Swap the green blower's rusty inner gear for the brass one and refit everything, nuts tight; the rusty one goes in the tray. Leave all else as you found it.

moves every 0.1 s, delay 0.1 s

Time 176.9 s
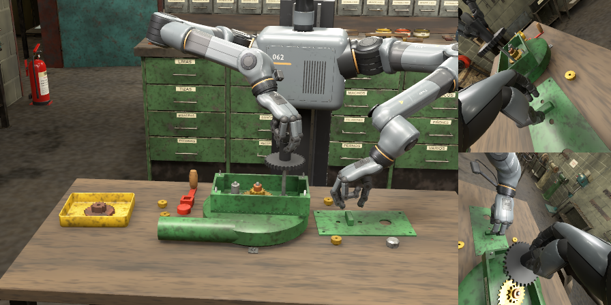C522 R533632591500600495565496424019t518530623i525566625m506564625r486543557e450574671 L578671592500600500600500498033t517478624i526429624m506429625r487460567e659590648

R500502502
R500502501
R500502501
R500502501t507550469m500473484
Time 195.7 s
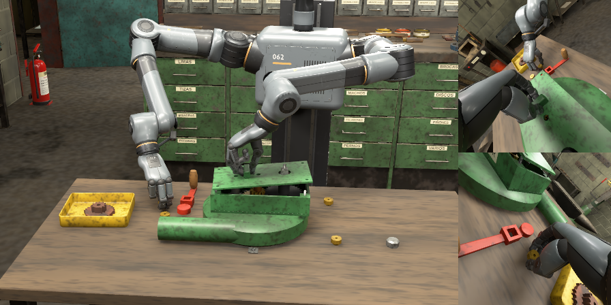C522 R451683613500600500541500409017t518531623i525566624m506564624r486543557e429585708 L509648592508600499599492486009t519466623i525440624m506442623r486457556e607586626

L500501502500503501500
L501501502
L501500502501502500500
L501500502501502500500
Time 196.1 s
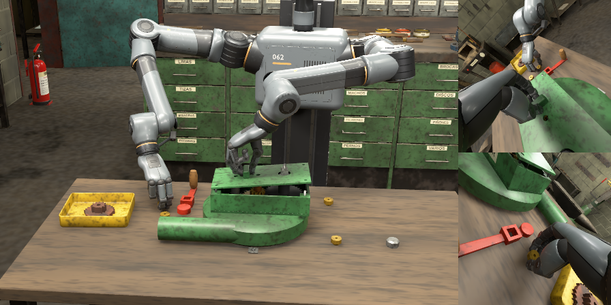C522 R450683612500600500541500409017t517531623i525566624m506564624r486543557e429585708 L509649592508600499598492483009t519466623i525440624m506442623r486457556e607587626

L501500501500500500500
L501500500500499500500
L501500499501498500500
L500498499501498501500
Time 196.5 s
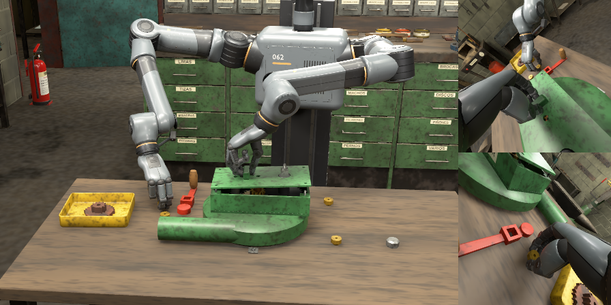C522 R450683612500600500541500409017t517531623i525566624m506564624r486543557e429585708 L509650592508600500598492485009t518466623i525440624m506442623r486457556e607587626

hold
hold
hold
hold
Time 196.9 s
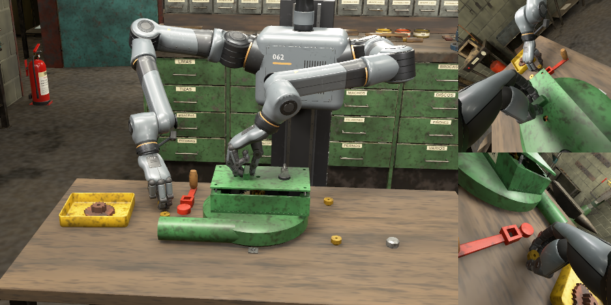C522 R451683612500600500541500409017t517531623i525566624m506564624r486543557e429585708 L509649592507600500599493486009t518466623i525441624m506442623r486457556e607587626

hold
L500501500
L500503500
L501504500t505449466
L501504500
